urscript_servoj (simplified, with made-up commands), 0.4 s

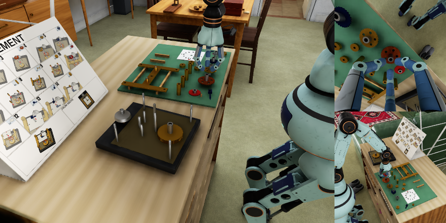R joints 5 11 127 1 33 -108, 354 -30 84, 1 0 -100, -21 98 0, 24, tips 0 -19 146, 17 10 146, -17 10 147. Torso joints 268. Base. Camera 240 786 500, 25 -75 -61, -95 -31 -1
servoj([0.0822, 0.1941, 2.2244, 0.0238, 0.5727, -1.8793])
rq_move(213)
set_thumb([0.000, -0.019, 0.146])
set_index([0.017, 0.010, 0.146])
set_middle([-0.017, 0.010, 0.147])
set_torso([0.268])
set_base([0.000, 0.000, 0.0000])

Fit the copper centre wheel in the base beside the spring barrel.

servoj([0.0809, 0.2612, 2.2369, 0.0330, 0.5009, -1.8871])
set_index([0.018, 0.010, 0.146])
